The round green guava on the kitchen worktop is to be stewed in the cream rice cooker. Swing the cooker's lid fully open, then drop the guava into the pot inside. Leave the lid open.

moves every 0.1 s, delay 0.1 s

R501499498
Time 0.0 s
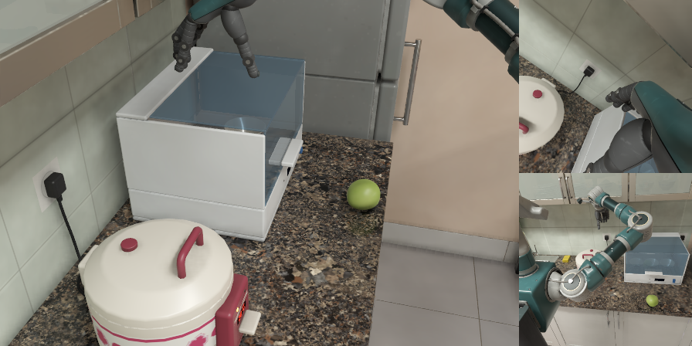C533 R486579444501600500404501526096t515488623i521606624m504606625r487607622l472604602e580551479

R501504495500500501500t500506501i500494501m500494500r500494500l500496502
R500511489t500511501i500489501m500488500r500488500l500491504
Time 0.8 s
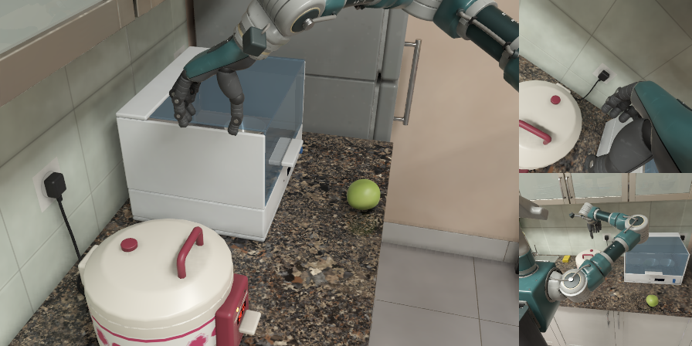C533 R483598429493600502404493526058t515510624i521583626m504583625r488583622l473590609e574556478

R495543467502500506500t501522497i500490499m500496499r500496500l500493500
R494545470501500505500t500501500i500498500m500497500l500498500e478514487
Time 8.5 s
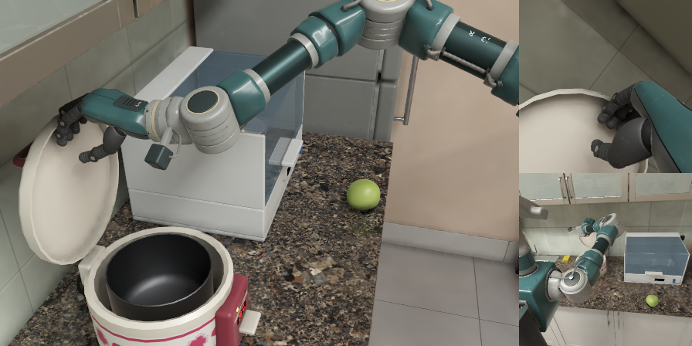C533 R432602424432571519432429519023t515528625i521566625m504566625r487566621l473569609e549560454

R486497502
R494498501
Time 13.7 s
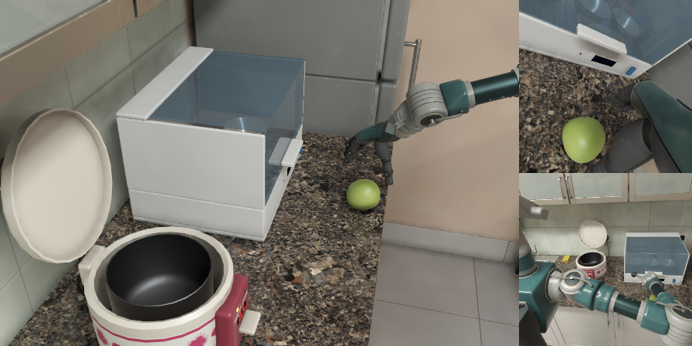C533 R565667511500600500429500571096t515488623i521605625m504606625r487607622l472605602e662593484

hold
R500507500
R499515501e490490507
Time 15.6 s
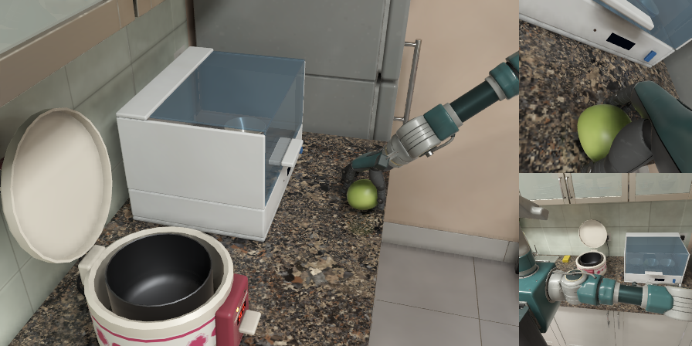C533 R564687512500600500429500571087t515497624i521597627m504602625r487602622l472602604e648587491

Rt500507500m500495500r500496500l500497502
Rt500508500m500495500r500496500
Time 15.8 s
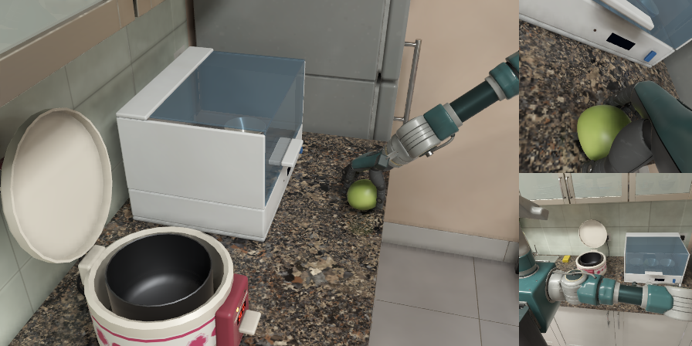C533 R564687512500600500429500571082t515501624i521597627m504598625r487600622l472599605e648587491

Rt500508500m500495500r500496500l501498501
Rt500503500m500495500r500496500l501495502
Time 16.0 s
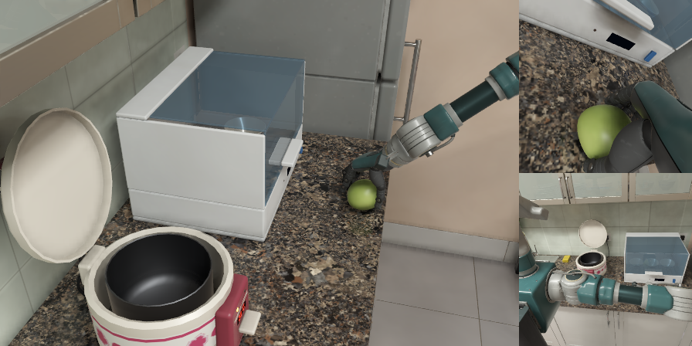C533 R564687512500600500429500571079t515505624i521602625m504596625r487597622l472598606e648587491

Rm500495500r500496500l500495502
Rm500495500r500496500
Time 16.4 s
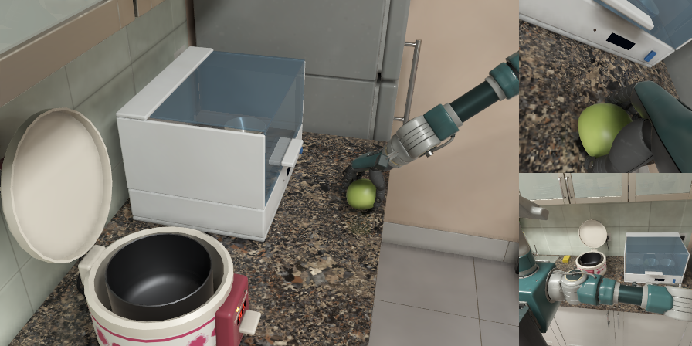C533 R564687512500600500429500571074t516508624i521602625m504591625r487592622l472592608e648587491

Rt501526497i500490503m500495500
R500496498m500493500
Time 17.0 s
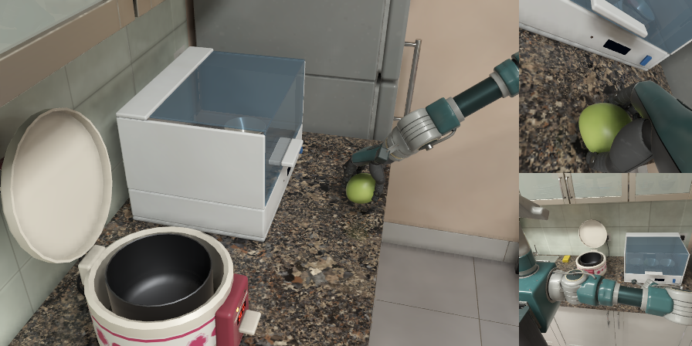C533 R563681511500600500429500571065t515514624i521597627m504590625r487592622l473593608e651586490

R485466474
R480470467
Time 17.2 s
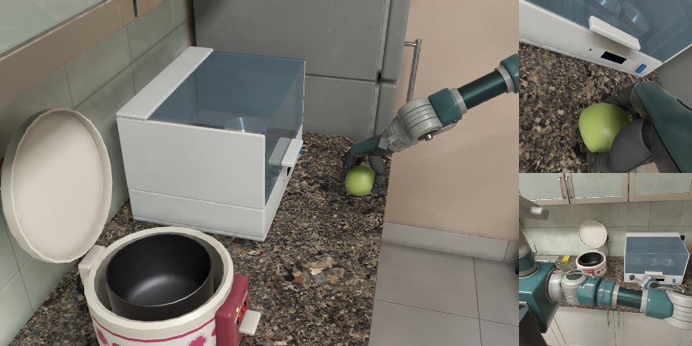C533 R561673507500600500429500571064t515514624i521596627m504590625r487592622l473593608e653586489

R478473465500499500500
R479476467
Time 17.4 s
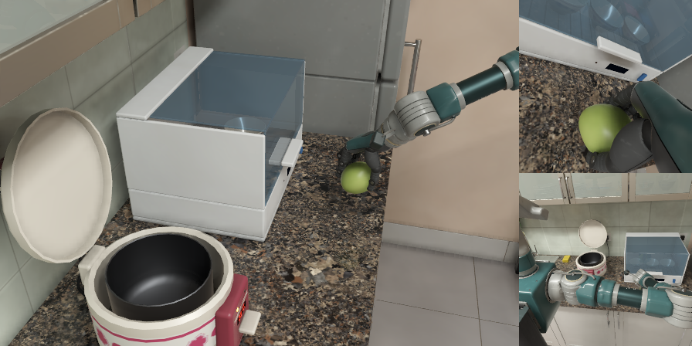C533 R557667500500600500429500571064t515514624i521596627m504589625r487592622l473593608e652586489

R483480472500499500500
R487485479
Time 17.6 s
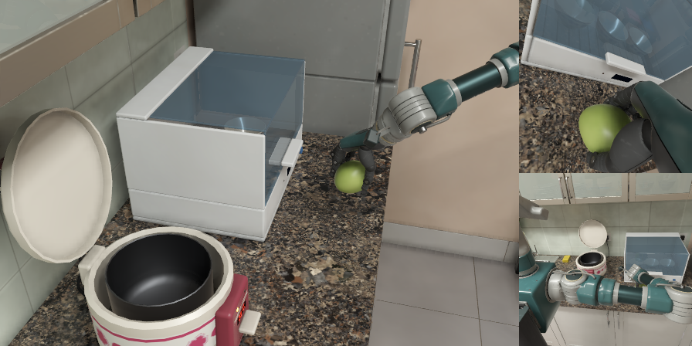C533 R552662493500600500429500570063t515514624i521596627m504589625r487592622l473593608e649586491

R492491486
R496495492
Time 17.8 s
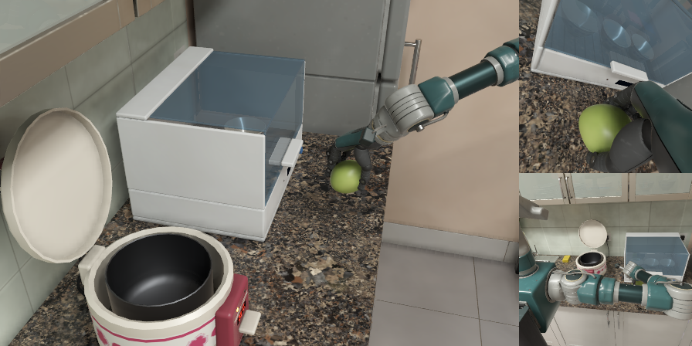C533 R549660490500600500428500570063t515514624i521596627m504589625r488592622l473593608e646586492

hold
Rt501521497i500496501
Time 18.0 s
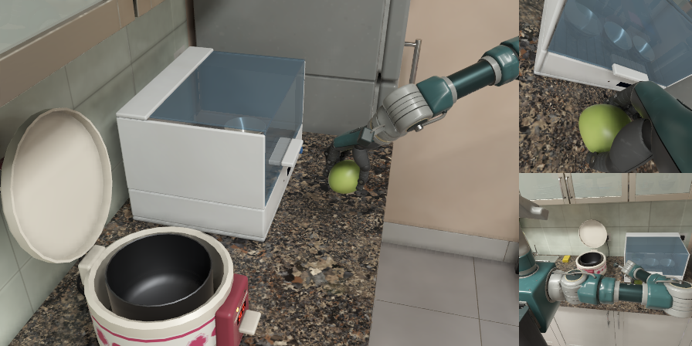C533 R549659489500600500429500570063t515514624i521596627m504589625r487592622l473593608e645585492

hold
hold
R495494491
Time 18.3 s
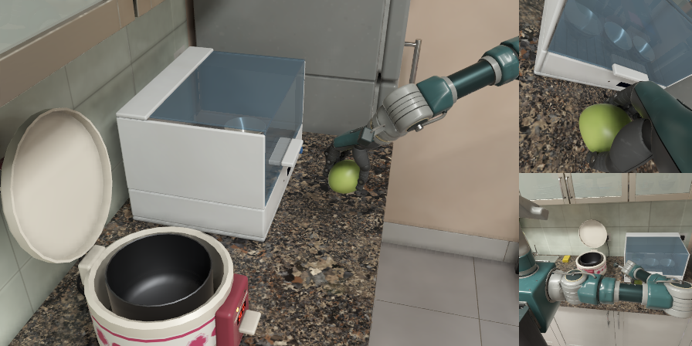C533 R549659489500600500428500570063t515515624i521596627m504590625r487592622l473593608e645585492

R489490483
R481486474500499500500
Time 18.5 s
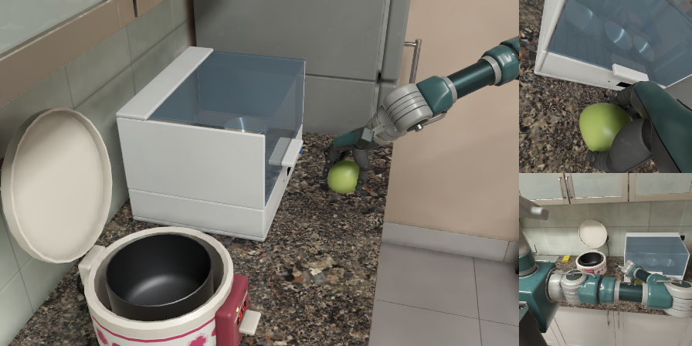C533 R548659488500600500428500570063t515515625i521597627m504590625r487592622l473593608e644585492

R475483468
R469481464500499500500
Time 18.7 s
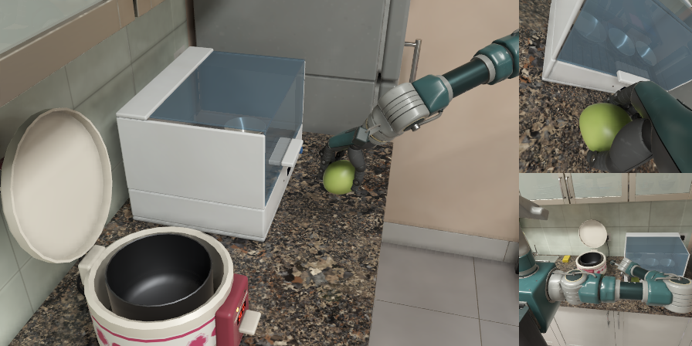C533 R544656483500600500428500569063t515515625i521597627m504590625r487592622l473593608e638585494

R465482462
R463485462500499500500
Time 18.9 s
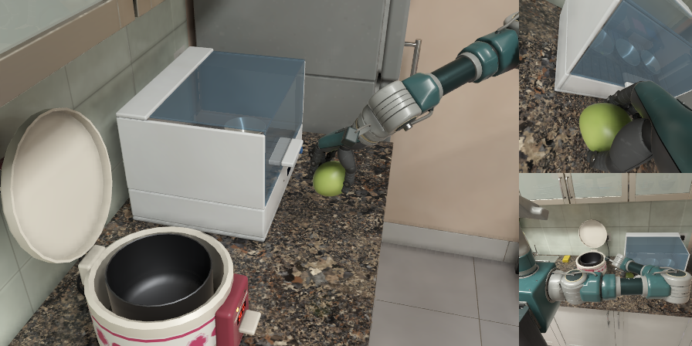C533 R538652475500600500428500569063t515515625i521597627m504591625r487592622l473593608e629585496

R462487462
R461488463500499500500
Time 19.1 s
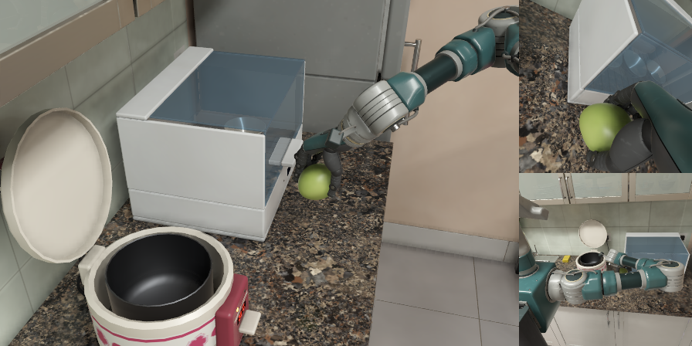C533 R529649467500600500427500569063t515515625i521597627m504591625r487592622l473593608e617584496

R460490464500498500500
R460490465
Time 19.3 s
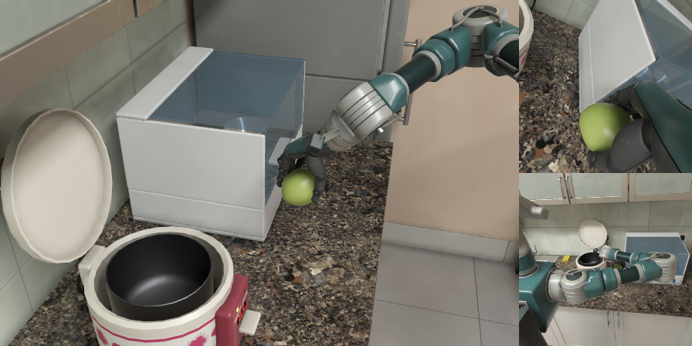C533 R521647459500600500427500568063t515515625i521597627m504591625r487592622l473593608e604584495

R460491465
R459490464500499501500e449486477
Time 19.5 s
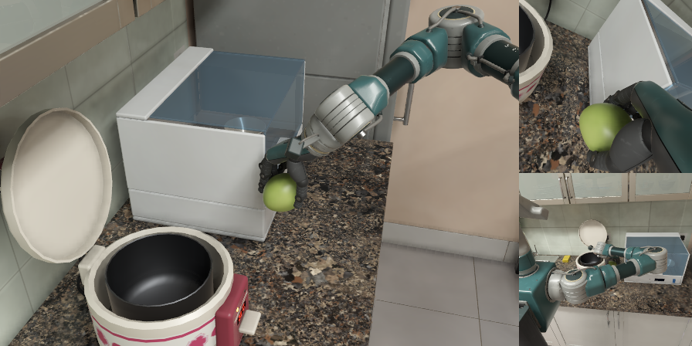C533 R512645452500600500426500567063t515515625i521597627m504591625r487592622l473593608e592583492

R459491464
R459489464501499501500
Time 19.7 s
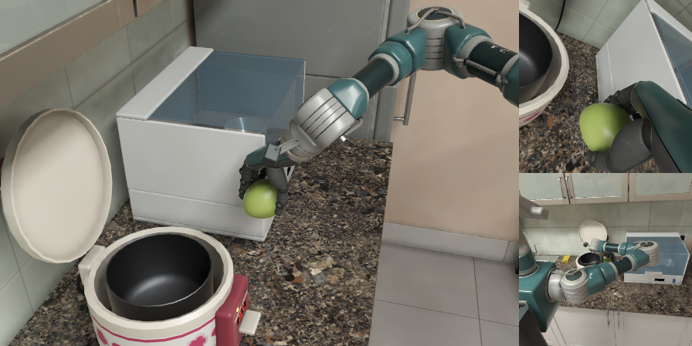C533 R503644445500600500426500567063t515515625i521597627m504591625r487592622l473593608e580581487

R460491464500499500500
R460492465500499500500
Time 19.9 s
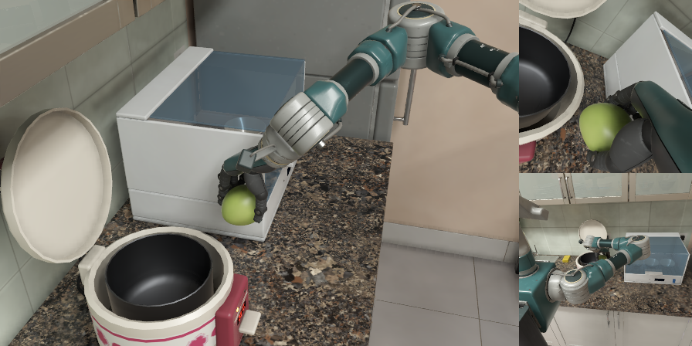C533 R494642437500600500425500566063t515515625i521597627m504591625r487592622l473593608e570579481

R460494466
R460501467500499501500
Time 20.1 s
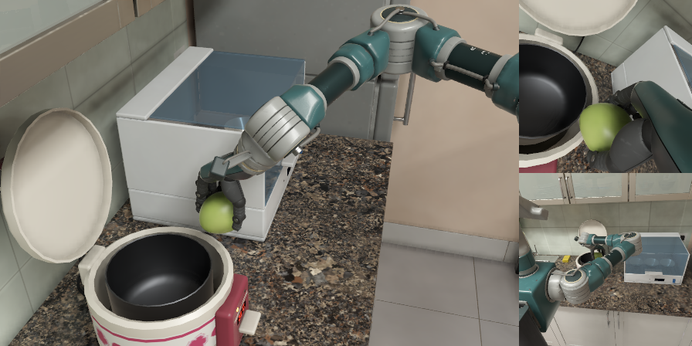C533 R485640430501600500425501566063t515515625i521597627m504591625r487592622l473593608e562578474

R462510471500499501500
R468523478
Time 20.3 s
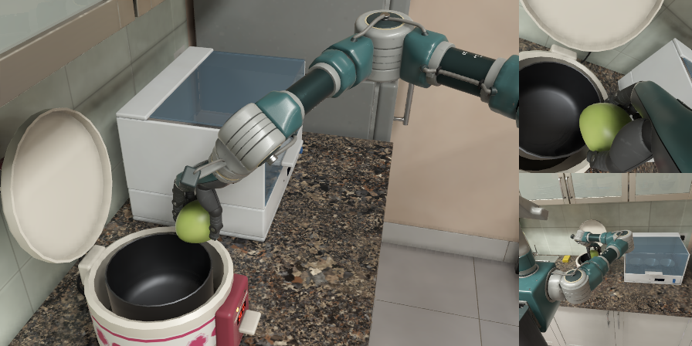C533 R476641423501600500424501565063t515515625i521597627m504591625r487592622l473593608e554579466

R476533486501499501500
R482540493
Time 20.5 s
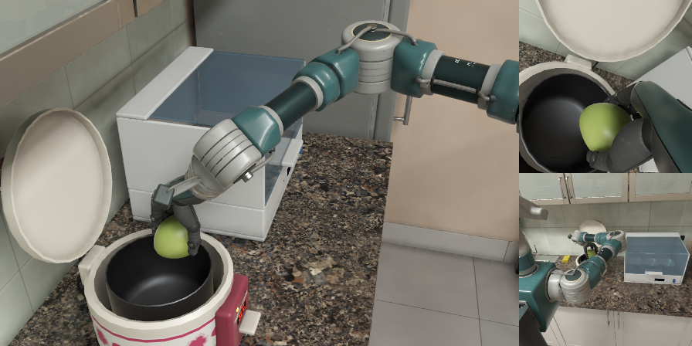C533 R468645417501600500424501565063t515515625i521597627m504591625r487592622l473593608e548582459

R486541497
R490539499
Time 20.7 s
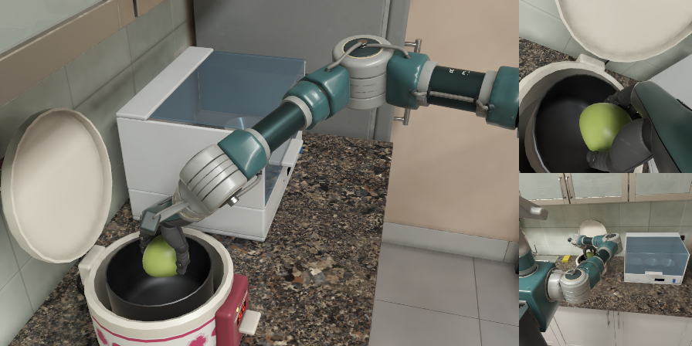C533 R464654416501600500424500564063t515515625i521597627m504591625r487592622l473593608e546587454

R493534499
R496528499
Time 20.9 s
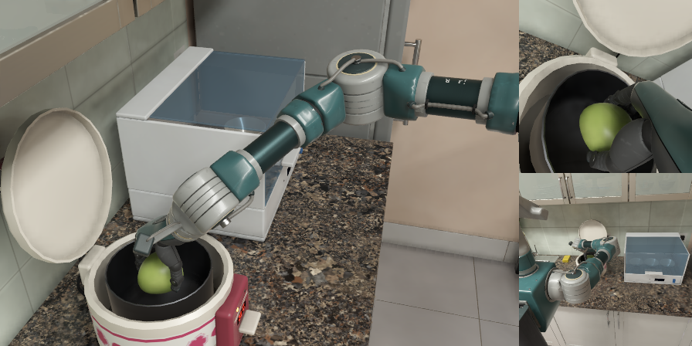C533 R461662415501600500424500564063t515515625i521597627m504591625r487592622l473593608e544591451

R499523499
R500519500
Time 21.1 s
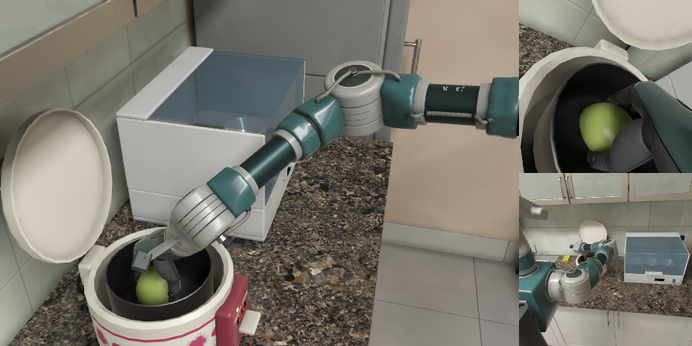C533 R460669415500600500423500564063t515515625i521597627m504591625r487592622l473593608e544595449

R501515499
R501508499
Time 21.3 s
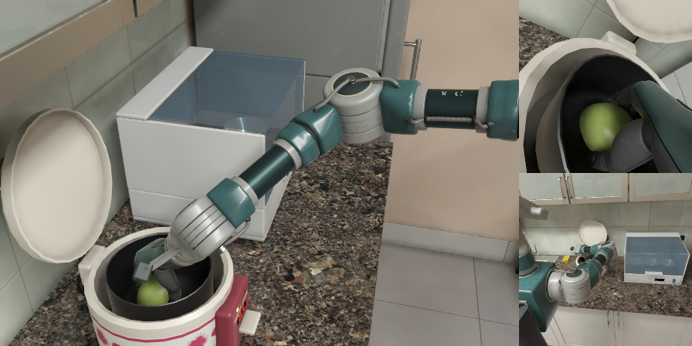C533 R460673415500600500423500564063t515515625i521597627m504591625r487592622l473593608e543598448

hold
hold
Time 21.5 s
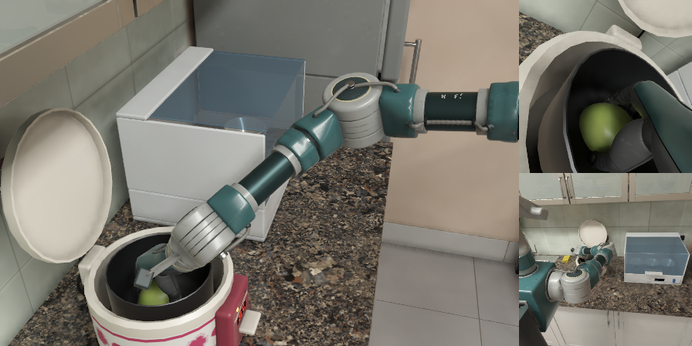C533 R460676415500600500424500564063t515515625i521597627m504591625r487592622l473593608e543599447

Rt500519496i500495501m501492500
hold
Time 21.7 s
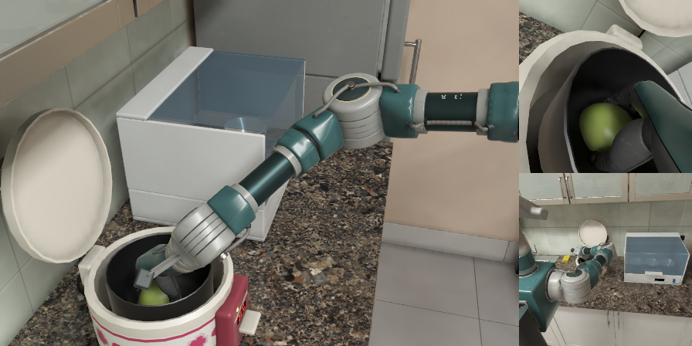C533 R460676415500600500424500564063t515515625i521597627m504591625r487592622l473593608e543599448

R502498499
hold
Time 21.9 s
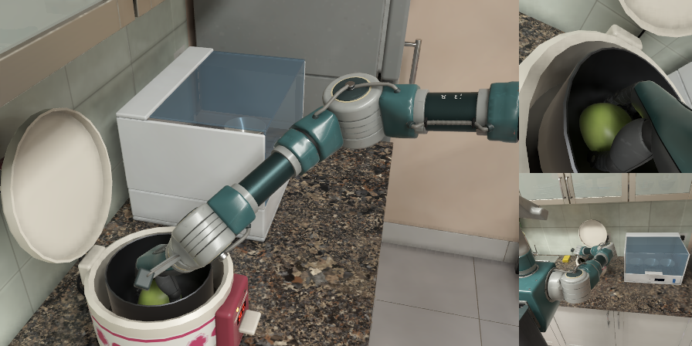C533 R460676415500600500424500564064t515515624i521597627m504591625r487592622l473593608e543599448

hold
hold
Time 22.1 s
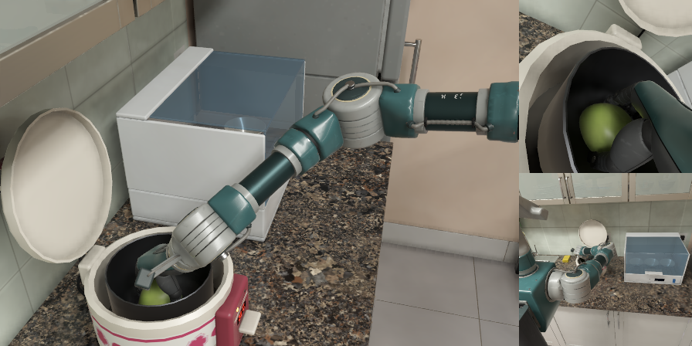C533 R460676416500600500424500564064t515515624i521597627m504590625r487592622l473593608e544599448

R501499499t501514498i500497501m500494500l499500500
R501498499t500505499i500499500m500498500l499500500
Rt500499500i500501500m500501500r500501500l500501500
R501497499t500498500i500501500m500501500r500502500l500503499
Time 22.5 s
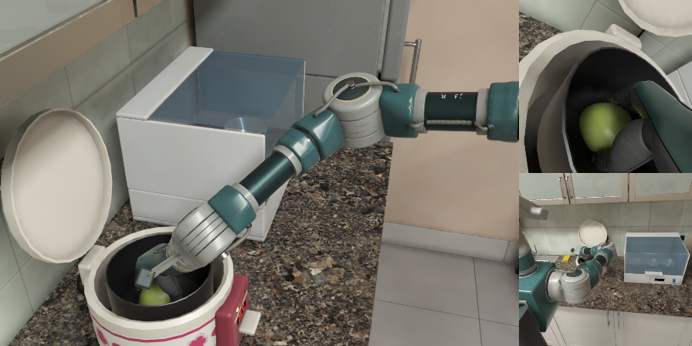C533 R460676416500600500424500564065t515514624i521597627m504592625r487592622l472592608e544599448

R501497499t500498500i500502500m500501500r500503500l500504498
R501497499t500499500m500502500r500503500l500503499
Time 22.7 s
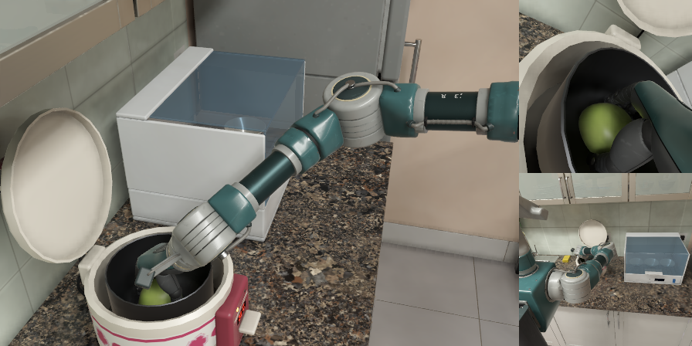C533 R460675416500600500424500564069t515512624i521599626m504593625r487593622l472594608e544599448

R501497498t500494500i500501500m500505500r500506500l500505498
Rt500482500i500504499m500511500r500509500l500508496
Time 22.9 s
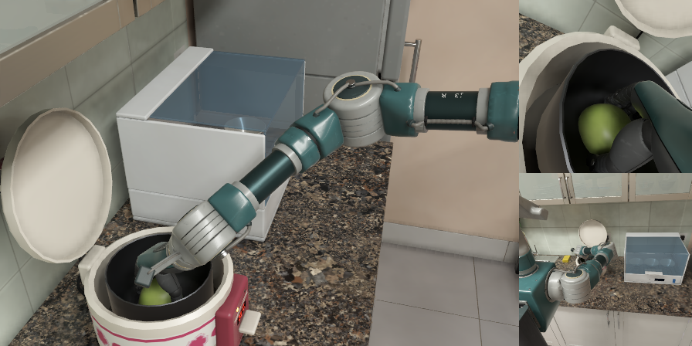C533 R460675416500600500424500564071t515511624i521599626m504594625r487595622l473594607e544598448

R501498498t501477499i500505499
R501497499t501486499i500505498m500504499r500503500l500503499
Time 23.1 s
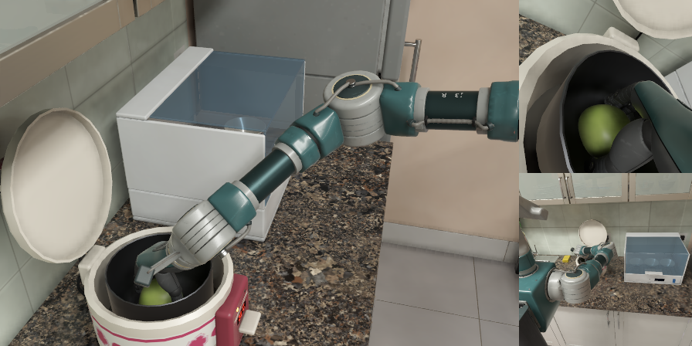C533 R460674416500600500424500564086t514500625i521601626m504601626r487601622l473598605e544598448

R501488499t500497500m500498500r500499500
R502478499t500503501
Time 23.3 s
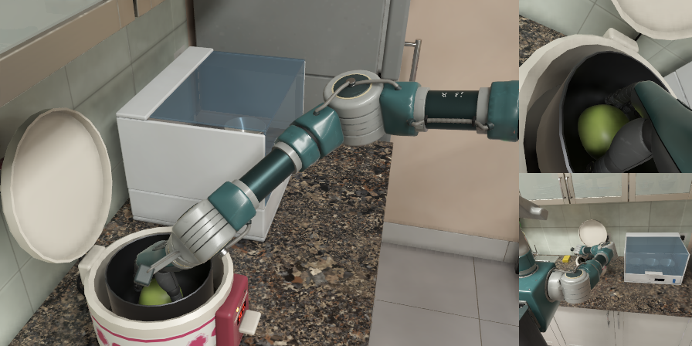C533 R460674416500600500423500564096t515490624i521602625m504603625r487603622l473600605e544598448

R501466499t500503501
R501457498m500499500
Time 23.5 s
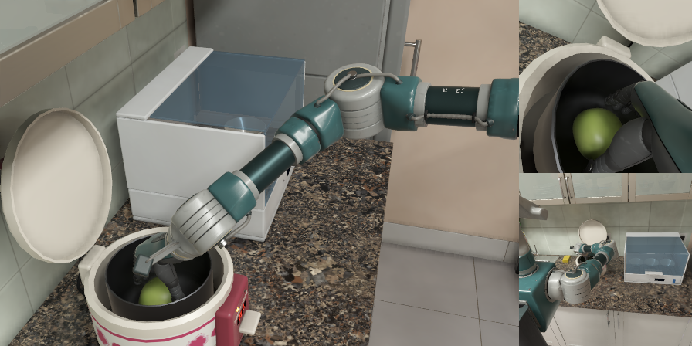C533 R460668416500600500423500564094t515492624i521601626m504601625r487601622l473600604e544596449

R503451497
R506451494
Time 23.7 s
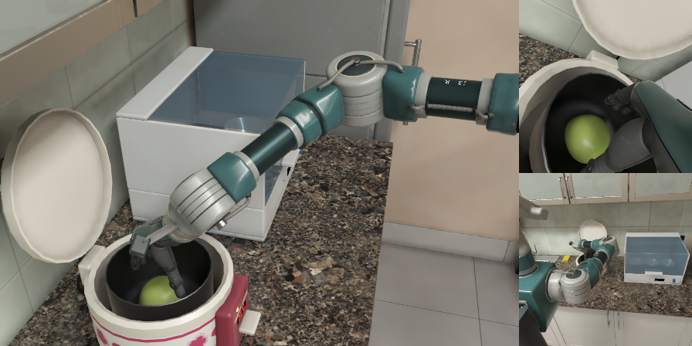C533 R460658416499600500424499564093t515493625i521601626m504601625r487601622l473600604e544591451

R513453488i500503499
R520456482i500502500
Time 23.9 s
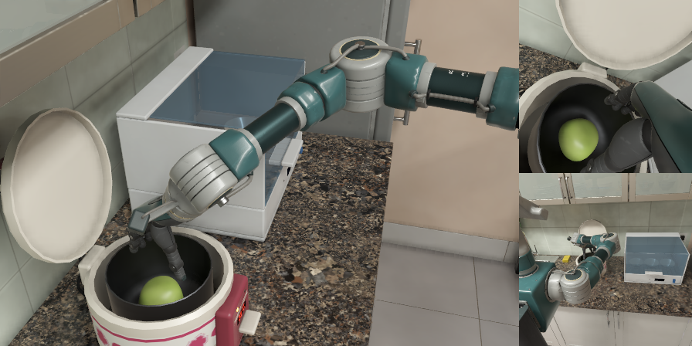C533 R462648414499600500424499564092t515493625i521601626m504600625r487601622l473600604e544585452

R525464478i500501500
R525473478i500499500
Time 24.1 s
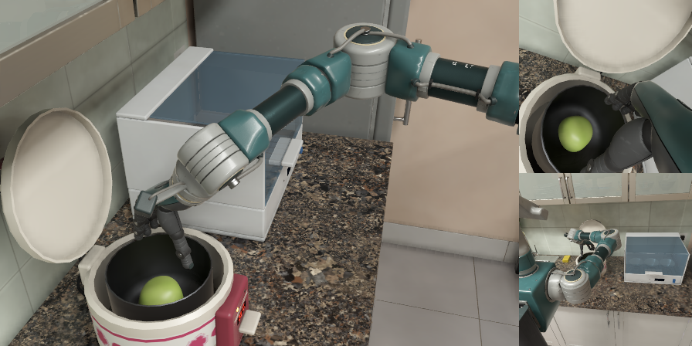C533 R466639410499600500424499564093t515493625i521602625m504600625r487601622l473600604e545580454

R519483483
R512490488
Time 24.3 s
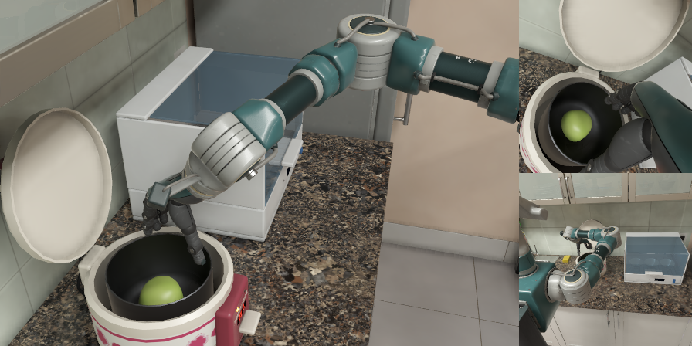C533 R472634406499600501424499564092t515493625i521601626m504600625r487601622l473600604e546576454

R506495493
hold
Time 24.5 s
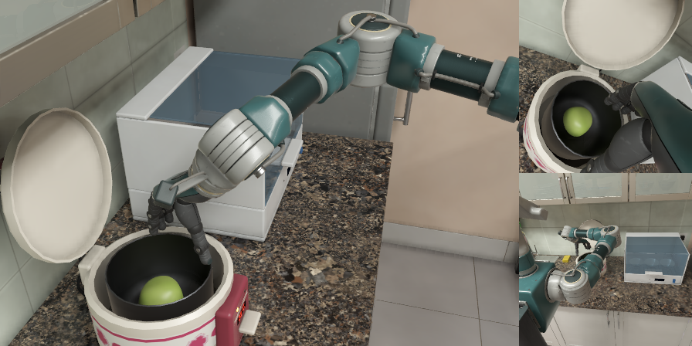C533 R473632404500600501424499564092t515493625i521600626m504600625r487601622l473600604e546575454

hold
hold
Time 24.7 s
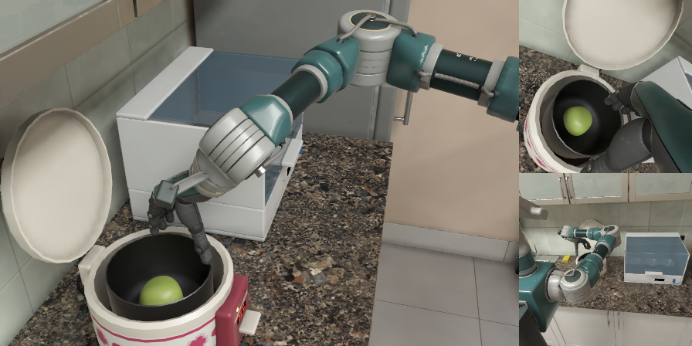C533 R474632404500600501424499564092t515493625i521600626m504600625r487601622l473600604e546575454

hold
hold
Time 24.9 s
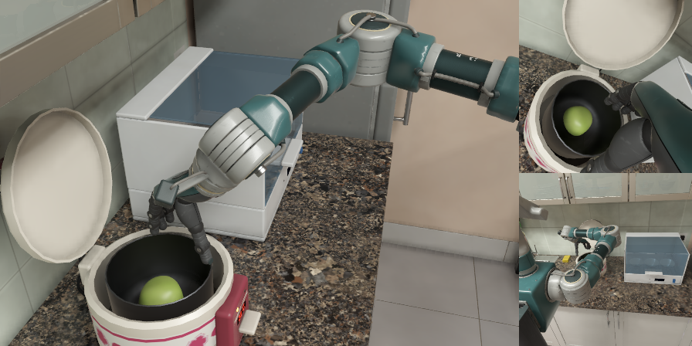C533 R474632404500600501424499564092t515493625i521600626m504600625r487601622l473600604e546575454

R501500498
hold
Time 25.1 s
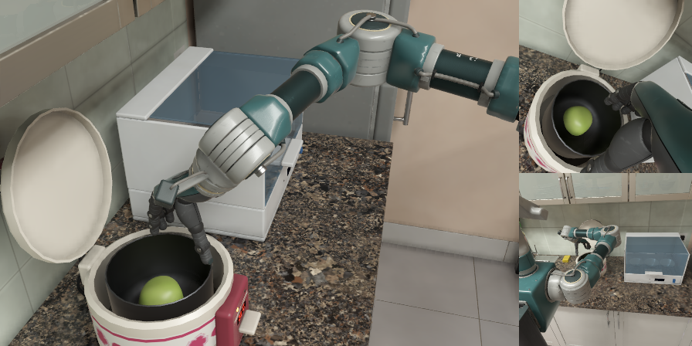C533 R474632404500600501424500564092t515493625i521600626m504600625r487601622l473600604e546575454

hold
hold
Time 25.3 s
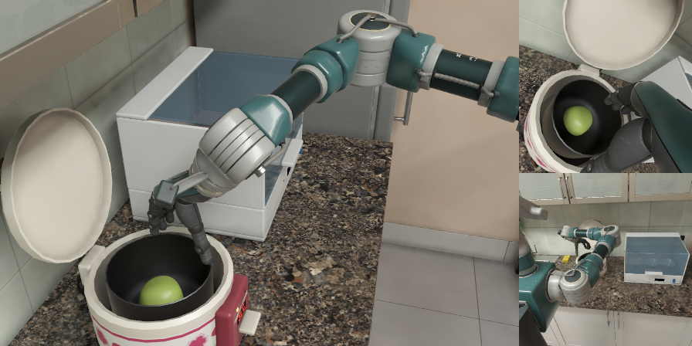C533 R474632404500600501424500564092t515493625i521600626m504600625r487601622l473600604e546575454

done
